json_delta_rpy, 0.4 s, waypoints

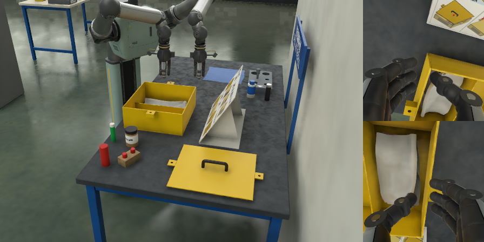R 409 -43 188, -1 -1 -100, -74 68 0, 19, tips 0 -19 145, 23 18 146, 0 18 147, -23 18 146. L 542 101 189, 1 0 -100, 73 -68 1, 20, tips 0 19 145, 23 -18 147, 0 -18 147, -23 -18 147. Base. Camera 1865 -1131 912, -67 56 -49, 64 77 1

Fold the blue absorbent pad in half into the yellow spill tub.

{"right": {"position": {"x": -0.4, "y": 0.6, "z": 0.3}, "rotation": {"roll": -0.1, "pitch": -0.1, "yaw": 0.0}, "grip": 0.16, "thumb": {"thumb_x": 0.0, "thumb_y": -0.1, "thumb_z": 0.3}, "index": {"index_x": 0.0, "index_y": -0.3, "index_z": -0.1}, "middle": {"middle_x": 0.0, "middle_y": 0.1, "middle_z": 0.0}, "ring": {"ring_x": 0.0, "ring_y": 0.3, "ring_z": 0.2}}, "left": {"position": {"x": -0.3, "y": 0.5, "z": 0.4}, "rotation": {"roll": -0.1, "pitch": -0.1, "yaw": 0.0}, "thumb": {"thumb_x": 0.0, "thumb_y": -0.3, "thumb_z": -0.3}, "index": {"index_x": 0.0, "index_y": 0.2, "index_z": -0.1}, "middle": {"middle_x": 0.0, "middle_y": 0.6, "middle_z": -0.6}, "ring": {"ring_x": 0.0, "ring_y": -0.1, "ring_z": -0.1}}, "base": {"forward": 2.6, "left": 25.9, "turn_left": 12.4}}
